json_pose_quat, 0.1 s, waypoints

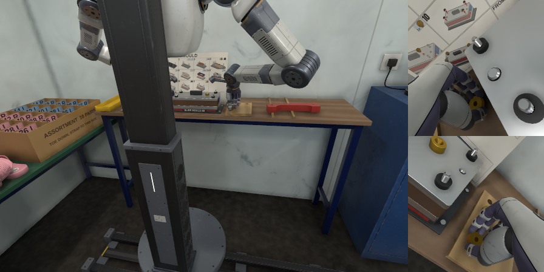R 404 -202 852, 0 0 -100, 100 9 0, 18, tips 15 30 124, 22 61 126, 4 65 126, -12 57 122, -28 59 109. L 474 168 837, 0 0 -100, -100 8 0, 17, tips 15 -30 124, 21 -60 125, 4 -65 126, -13 -57 121, -28 -59 110. Base. Camera -680 -310 1234, 87 21 -45, 21 -98 -5
{"right": {"position": [0.404, -0.202, 0.852], "rotation": [0.002, -0.674, -0.739, 0.001], "gripper": 0.018, "thumb": [0.015, 0.030, 0.124], "index": [0.022, 0.061, 0.126], "middle": [0.004, 0.065, 0.126], "ring": [-0.012, 0.057, 0.122], "little": [-0.028, 0.059, 0.109]}, "left": {"position": [0.474, 0.168, 0.837], "rotation": [0.001, 0.676, -0.737, -0.002], "gripper": 0.017, "thumb": [0.015, -0.030, 0.124], "index": [0.021, -0.060, 0.125], "middle": [0.004, -0.065, 0.126], "ring": [-0.013, -0.057, 0.121], "little": [-0.028, -0.059, 0.110]}, "base": [0.000, 0.000, 0.000]}

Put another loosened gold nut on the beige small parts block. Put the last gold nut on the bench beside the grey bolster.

{"right": {"position": [0.404, -0.201, 0.852], "gripper": 0.004, "thumb": [0.016, 0.042, 0.121], "index": [0.021, 0.054, 0.123], "middle": [0.005, 0.059, 0.123]}, "left": {"position": [0.472, 0.168, 0.837], "gripper": 0.003, "thumb": [0.015, -0.041, 0.121], "index": [0.021, -0.053, 0.123], "middle": [0.004, -0.060, 0.123], "ring": [-0.013, -0.058, 0.121], "little": [-0.028, -0.060, 0.110]}, "base": [0.000, 0.000, 0.001]}
